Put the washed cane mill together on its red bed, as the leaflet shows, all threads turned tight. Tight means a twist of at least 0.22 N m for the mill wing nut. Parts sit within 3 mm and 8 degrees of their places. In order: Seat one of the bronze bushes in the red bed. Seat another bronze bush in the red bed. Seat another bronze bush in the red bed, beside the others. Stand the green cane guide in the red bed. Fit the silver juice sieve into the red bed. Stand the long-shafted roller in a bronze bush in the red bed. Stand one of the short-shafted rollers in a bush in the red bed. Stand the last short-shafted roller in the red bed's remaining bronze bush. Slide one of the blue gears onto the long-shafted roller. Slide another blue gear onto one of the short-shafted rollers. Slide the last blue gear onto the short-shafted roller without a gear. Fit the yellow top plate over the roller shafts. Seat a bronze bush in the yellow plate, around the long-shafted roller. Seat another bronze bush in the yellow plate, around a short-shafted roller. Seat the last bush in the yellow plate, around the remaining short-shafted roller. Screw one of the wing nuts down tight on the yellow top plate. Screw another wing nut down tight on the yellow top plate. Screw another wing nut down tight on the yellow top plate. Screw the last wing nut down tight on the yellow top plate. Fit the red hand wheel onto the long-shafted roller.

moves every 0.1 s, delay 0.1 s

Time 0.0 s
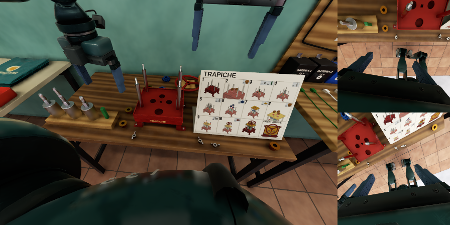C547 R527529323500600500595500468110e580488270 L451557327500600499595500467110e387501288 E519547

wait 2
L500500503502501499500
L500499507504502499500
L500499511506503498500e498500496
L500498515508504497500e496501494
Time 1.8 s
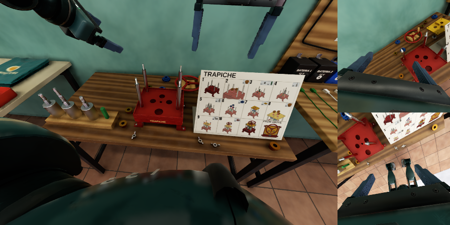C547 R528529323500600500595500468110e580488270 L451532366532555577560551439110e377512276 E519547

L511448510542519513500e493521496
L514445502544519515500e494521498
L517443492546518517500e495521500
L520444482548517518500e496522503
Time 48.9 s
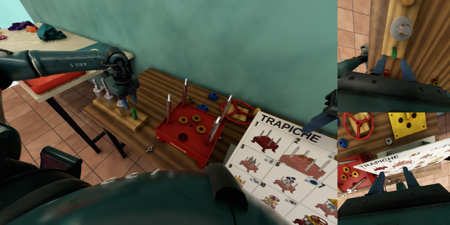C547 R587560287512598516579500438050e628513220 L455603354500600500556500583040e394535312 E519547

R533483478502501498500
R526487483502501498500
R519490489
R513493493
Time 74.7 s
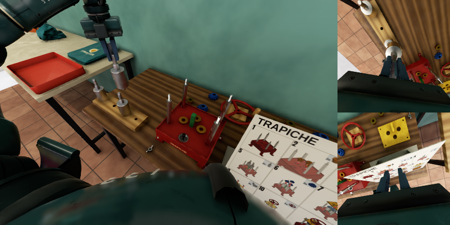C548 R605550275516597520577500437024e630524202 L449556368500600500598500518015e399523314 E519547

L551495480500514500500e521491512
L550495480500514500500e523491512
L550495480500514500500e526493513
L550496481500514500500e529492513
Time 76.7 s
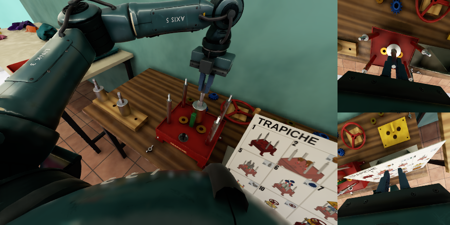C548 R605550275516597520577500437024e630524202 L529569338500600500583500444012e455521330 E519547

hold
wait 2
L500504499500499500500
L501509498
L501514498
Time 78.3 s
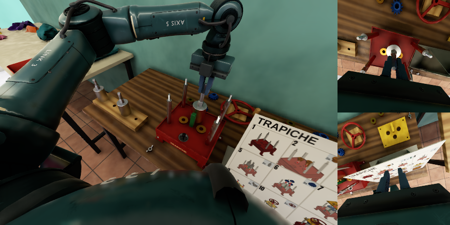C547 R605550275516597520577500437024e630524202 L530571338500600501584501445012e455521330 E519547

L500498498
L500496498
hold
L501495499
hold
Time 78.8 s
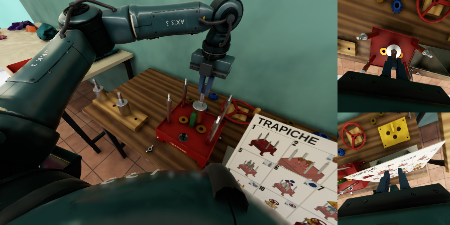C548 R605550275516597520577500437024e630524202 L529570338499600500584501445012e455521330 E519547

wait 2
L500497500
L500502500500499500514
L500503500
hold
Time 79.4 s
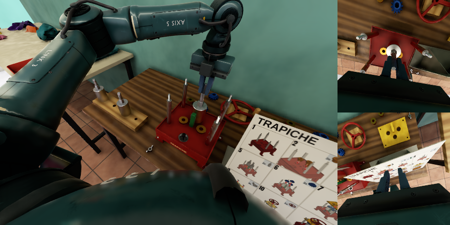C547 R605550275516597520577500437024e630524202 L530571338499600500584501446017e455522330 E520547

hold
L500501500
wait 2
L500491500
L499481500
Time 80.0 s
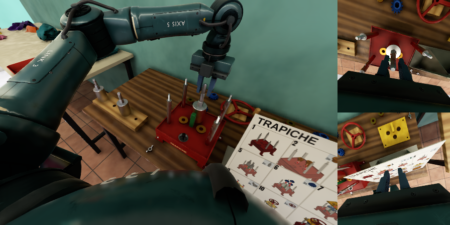C548 R605550275516597520577500437024e630524202 L530571338499600500584501446026e455522330 E519547

L498471500
L496466501
L486470506500497500500
L474480511500494500516e478489499
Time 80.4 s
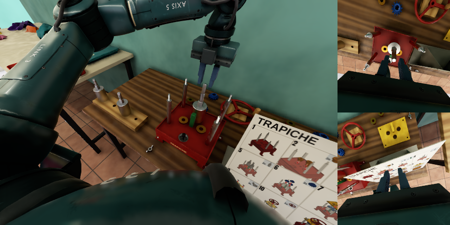C548 R605550275516597520577500437024e630524202 L529560338499600500584501446026e455517329 E519547

L464493515500492500500e467495500
L459504517500491500500
L455510519500490500500
L452511521500489500500
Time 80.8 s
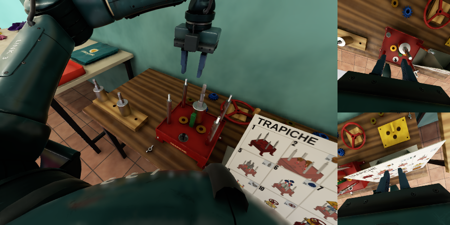C547 R605550275516597520577500437024e630524202 L515556344500600500589500455042e443515329 E520547

L451511521499489500500
L450511521499489500500
L451510521500489500500
L451510521500488501500
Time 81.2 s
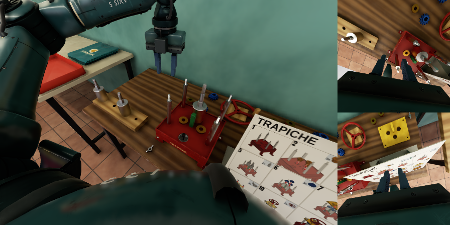C548 R605550275516597520577500437024e630524202 L494561353500600499596500471042e425520327 E519547

L450511520500488501500e467506487
L450511521500489500500
L451510521500489500500
L451511521500489500500
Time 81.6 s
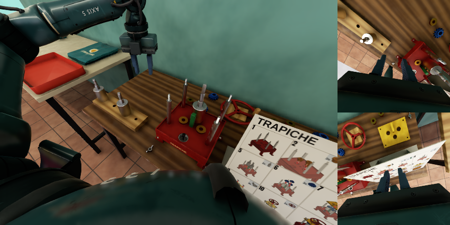C547 R605550275516597520577500437024e630524202 L472565362500600500599500487042e410524322 E519547

L451511521501489500500
L451511521501489500500
L451511521500489501500
L450511521500489501500
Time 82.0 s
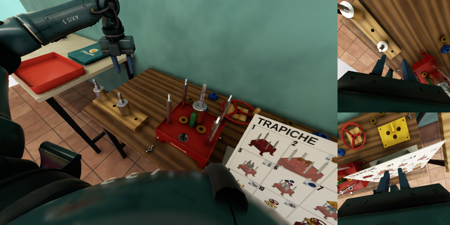C547 R605550275516597520577500437024e630524202 L451570371500600500600500504042e400528316 E519547

L450510521500489500500
L451511521500489500500e493503494
L451511521500489500500e496502496
L451510521501489500500e499501499
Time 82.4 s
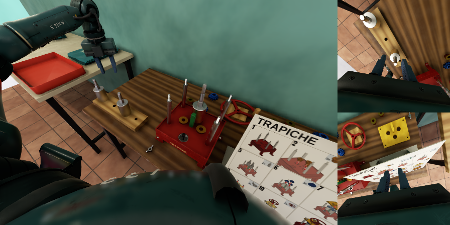C547 R605550275516597520577500437024e630524202 L429575380500600499598500521042e396530313 E519547

L452510520501489500500
L454510520500489501500
L461509517500491501500
L470509513501493500500
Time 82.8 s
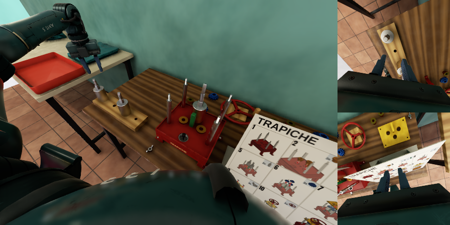C547 R605550275516597520577500437024e630524202 L408579389501600499593500537042e398531315 E519547

L481513509501496500500
L490517506500498501500
L497515503500499501500
L499509501
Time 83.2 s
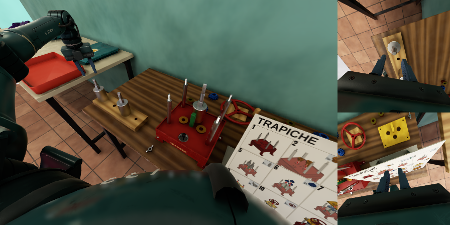C547 R605550275516597520577500437024e630524202 L399585393500600499590500543042e402533318 E520547

L500504500
L500502500
hold
hold
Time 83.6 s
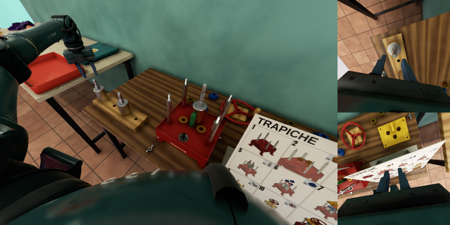C547 R605550275516597520577500437024e630524202 L399587393500600500590500544042e401534318 E520547

hold
L501507501
L501514502500499500500
L501520502
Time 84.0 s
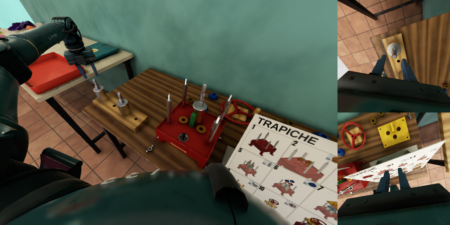C547 R605550275516597520577500437024e630524202 L399589393500600500590500544042e401535318 E519547

L500522501
L500520500
L500515500
L500510500
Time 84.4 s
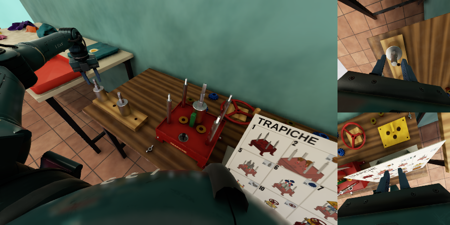C548 R605550275516597520577500437024e630524202 L399598393500600500590500545042e402538318 E519547

L500507500
L500504500
hold
hold
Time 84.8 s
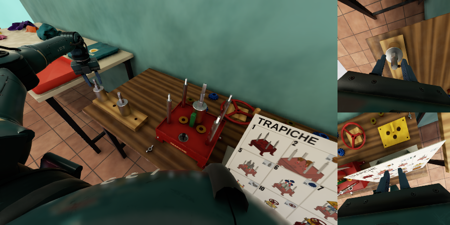C548 R605550275516597520577500437024e630524202 L399601393500600500590500544042e402539318 E519547

L500500500500500500460
L500500500500500500460
L500500500500500500460
L500500500500500500466
hold
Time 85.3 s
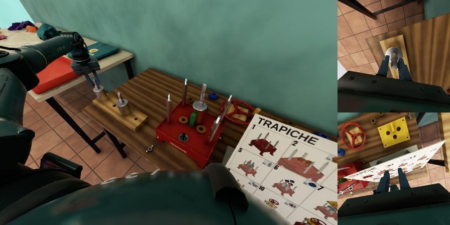C548 R605550275516597520577500437024e630524202 L399601393500600500590500544020e402539318 E519547

hold
hold
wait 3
L500494500
L500488500
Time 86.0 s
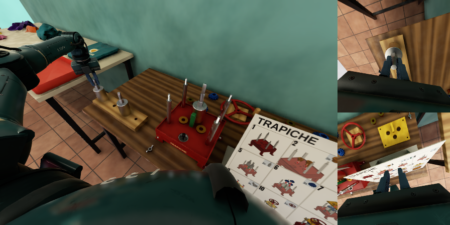C548 R605550275516597520577500437024e630524202 L399601393500600500590500544016e402539318 E519547

L500482500
L502478500
L502477499
L501483500
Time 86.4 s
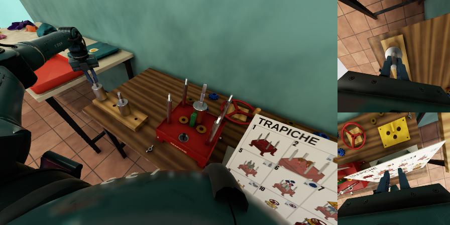C548 R605550275516597520577500437024e630524202 L399596393500600499590501545015e402538318 E519547

L501489500
L501493499
hold
hold
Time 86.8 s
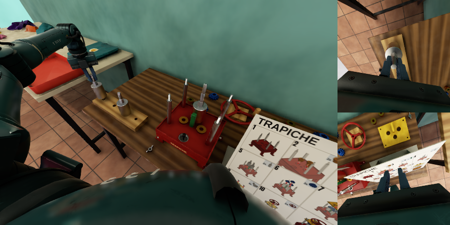C548 R605550275516597520577500437024e630524202 L399594393500600500590500544015e402537318 E519547

hold
hold
L501493499
L501492499
L501492498
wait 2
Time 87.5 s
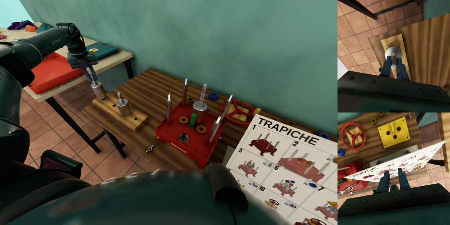C548 R605550275516597520577500437024e630524202 L399594393500600500590500544015e402537317 E519547

hold
L501485499
L501474499
L501461499
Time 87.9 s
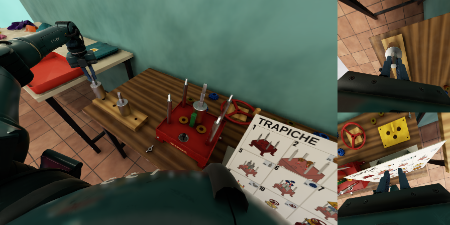C548 R605550275516597520577500437024e630524202 L399591393500600500590500545015e402536317 E519547

L501452499
L505448497501501500500
L511449494501502500500
L522456488500504500500
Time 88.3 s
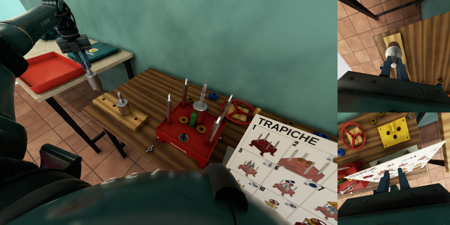C548 R605550275516597520577500437024e630524202 L400574392500600500590500544015e403530318 E519547

L533465483500507499500
L542474479500509499500e488493488
L545478477500509500500e490494489
L548480475500510500500e495494494
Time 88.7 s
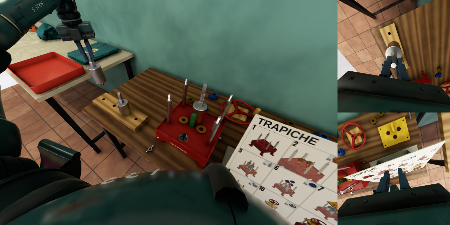C548 R605550275516597520577500437024e630524202 L414562385500600500594500534015e399526314 E519547

L549480475500510499500e498496496
L549480475500510499500e502496500
L549480475500511500500e507492504
L549480476500511500500e509491504
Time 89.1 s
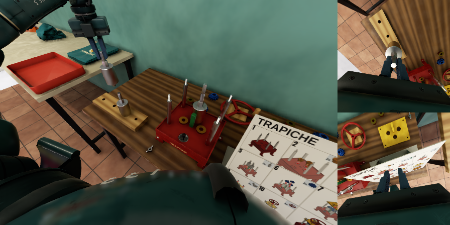C548 R605550275516597520577500437024e630524202 L435556375500600500598500520015e398524313 E519547

L549480476500510500500e512490506
L548480476500510500500e514490507
L549480475500510500500e517485507
L549480475500510500500e519479505
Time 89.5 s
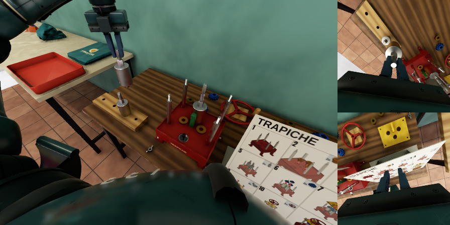C548 R605550275516597520577500437024e630524202 L455550365499600499600501504015e403520316 E519547

L549480475500510500500e522480506
L548480476500510500500e525480506
L547481476500510500500e528477505
L547481476501510500500e529479504
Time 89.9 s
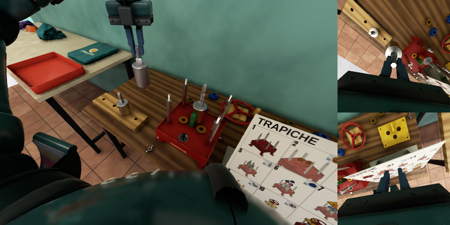C548 R605550275516597520577500437024e630524202 L476544355499600499599501489015e412512319 E519547

L548480475501510500500e532482505
L548480476500510500500e535484505
L547481476500510500500e537484503
L543483478500509500500e535487501
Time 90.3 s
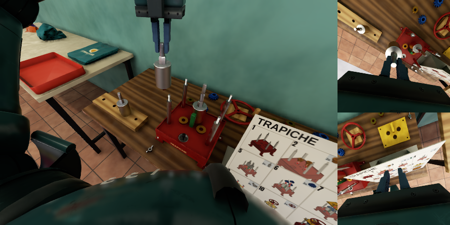C548 R605550275516597520577500437024e630524202 L496538344499600499597501474015e426505321 E520547

L540487479500508499500e533490500
L533501483500507500500e525497501
L525517487501506500500e517504503
L513531493e506511506
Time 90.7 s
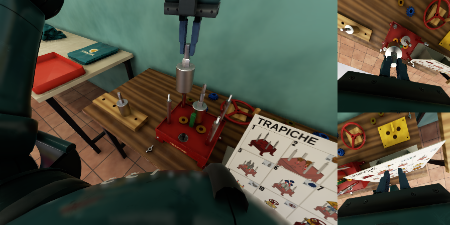C548 R605550275516597520577500437024e630524202 L513538336500600499593500463015e440501322 E519547

L504539498e498516508
L499544500e495518508
L499544500e497519508
L500536499e498515506
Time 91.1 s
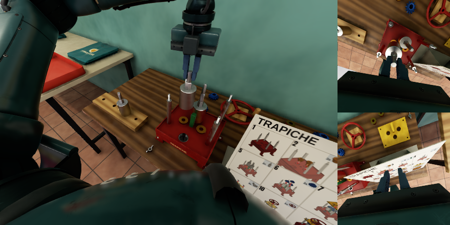C548 R605550275516597520577500437024e630524202 L515557335500600500592500462015e441508326 E520547

L500526499e499510504
L499513500e499505502
L499505500e500503501
L500499499
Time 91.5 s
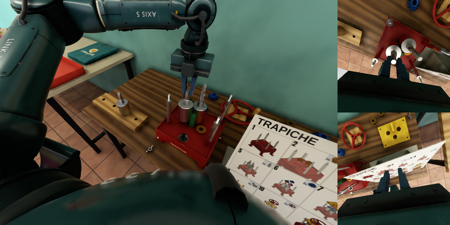C548 R605550275516597520577500437024e630524202 L515569335500600500592500462015e440514328 E519547

L500498499
L499506499499500501500
L499507500
hold
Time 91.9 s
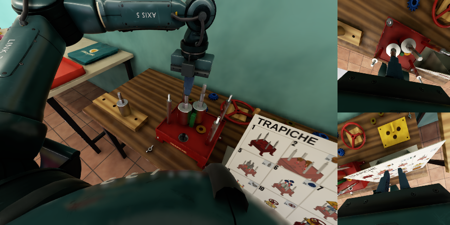C548 R605550275516597520577500437024e630524202 L515570335500600500592500462000e440514328 E519547

hold
R500500500 L500493500500500500520
L499487500500500500540
L495488502500499500539
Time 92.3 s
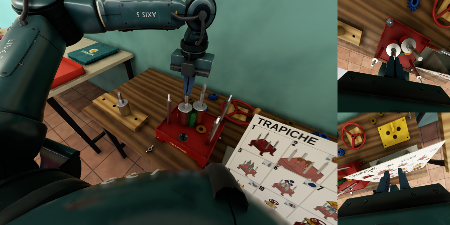C548 R605550275516597520577500437024e630524202 L515568335500600500592500462007e440514328 E519547

L489494504500498500500
L481500508500496500500
L472505511500493500500
L463508514500491500500
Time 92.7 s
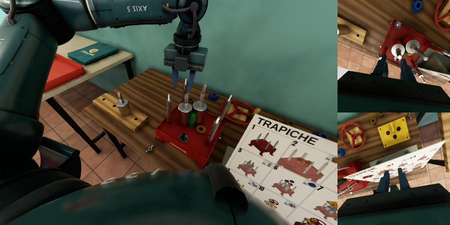C547 R605550275516597520577500437024e630524202 L509566338500600500594500466042e436514328 E519547

L456510517500490500500
L454511518500490500500e461508490
L453511518500490500500e462507487
L453510519500490500500
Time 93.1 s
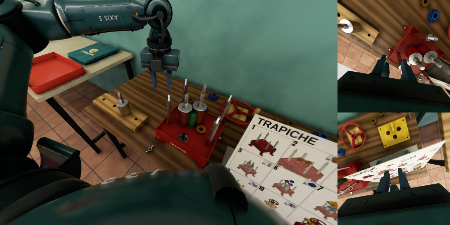C548 R605550275516597520577500437024e630524202 L490571345500600500598500480042e420518325 E520547

L453510519500490500500
L453511518500489501500
L453511518500489501500
L453510518500490500500
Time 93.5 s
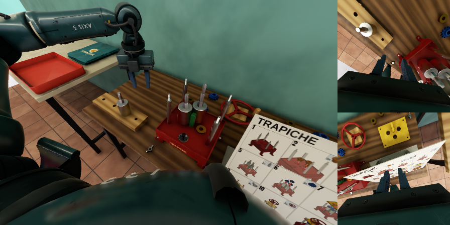C548 R605550275516597520577500437024e630524202 L470575353500600500600500496042e405522318 E520547

L453510519501490500500e476509483
L456510518501490500500e481506485
L459509516500491500500
L466509513500492500500
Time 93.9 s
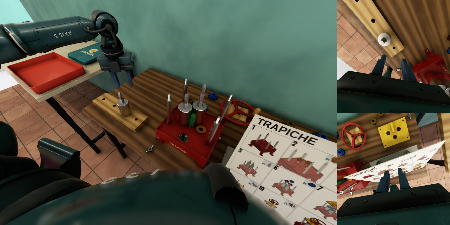C547 R605550275516597520577500437024e630524202 L450580361501600500599499511042e394527311 E520547

L474510511500494501500
L485513507500496501500
L493516503
L497513501
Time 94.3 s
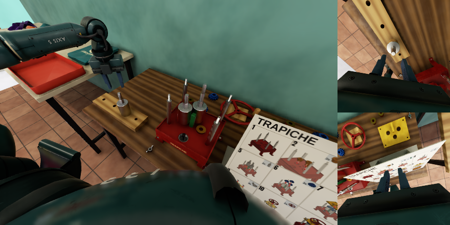C548 R605550275516597520577500437024e630524202 L440585364500600500598500519042e391530308 E519547

L499508500
L501504500
L501502500
hold
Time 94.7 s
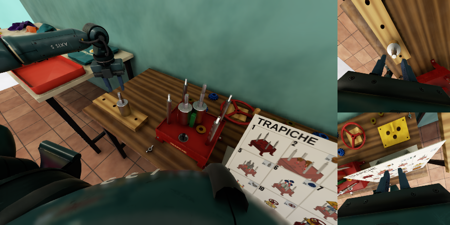C547 R605550275516597520577500437024e630524202 L440588365500600500598500519042e391531308 E519547

hold
hold
hold
L500500500
L499501501
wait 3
L500507500500499500500
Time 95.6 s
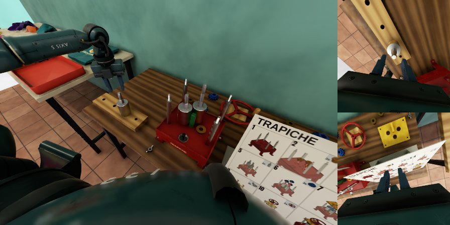C548 R605550275516597520577500437024e630524202 L440589365500600500598500519042e391531308 E519547

L500514501
L500519501500499500500
L500520501
L500518501
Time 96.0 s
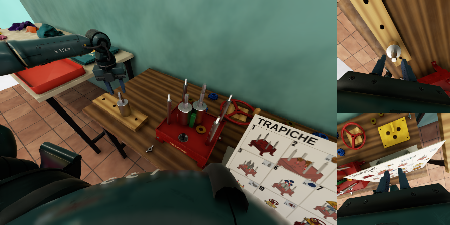C548 R605550275516597520577500437024e630524202 L440594365500600500598500520042e391532308 E519547

L500515500
L500510500
L500506500
L500503500
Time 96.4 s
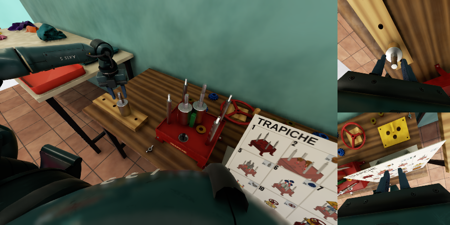C548 R605550275516597520577500437024e630524202 L440600365500600500598500520042e391534309 E519547

hold
hold
L500500500500500500460
L500500500500500500460
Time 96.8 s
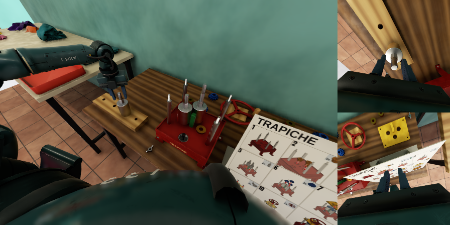C547 R605550275516597520577500437024e630524202 L440601365500600500598500520042e391534309 E519547

L500500500500500500460
L500500500500500500468
hold
hold
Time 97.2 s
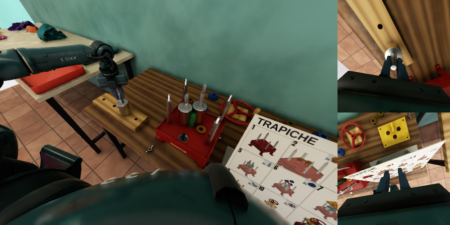C548 R605550275516597520577500437024e630524202 L440601365500600500598500520016e391534309 E519547

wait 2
L499492500
L499484500
L500472500e498491497
L502462500e499489498
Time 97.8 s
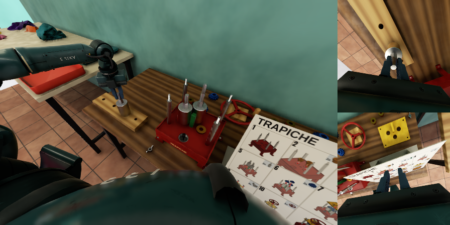C548 R605550275516597520577500437024e630524202 L439600364499600499598501520016e391534308 E519547

L502453500e500486498
L501442500
L501438499
L502440499
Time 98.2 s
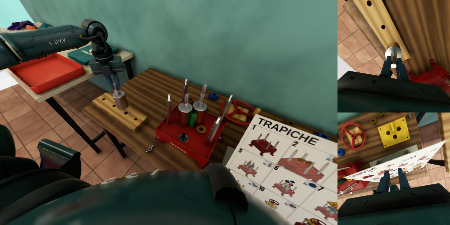C548 R605550275516597520577500437024e630524202 L439582365500600499598501520015e391529307 E519547

L502442498
L505443497501501499500
L512444494501503499500
L521449490501505500500e514478506
